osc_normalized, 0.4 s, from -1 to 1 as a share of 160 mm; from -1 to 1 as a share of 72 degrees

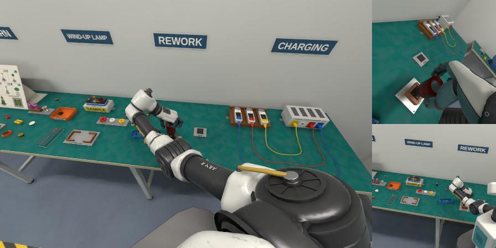R 551 -278 156, 0 0 -100, -43 -90 0, 61, tips 15 9 124, 24 85 126, 6 85 126, -10 41 64, -21 39 58. Base. Head -34 47. Camera 60 -47 758, 56 -37 -74, -55 -83 0

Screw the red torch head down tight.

[0.000, 0.006, 0.002, 0.006, 0.003, 0.596, -0.26, 0.000, 0.000, 0.000, 0.000, 0.000, 0.000, 0.000, 0.000, 0.000, 0.000, 0.000, 0.009, 0.000, 0.000, 0.000, 0.000, 0.000, 0.000, 0.000, 0.000]
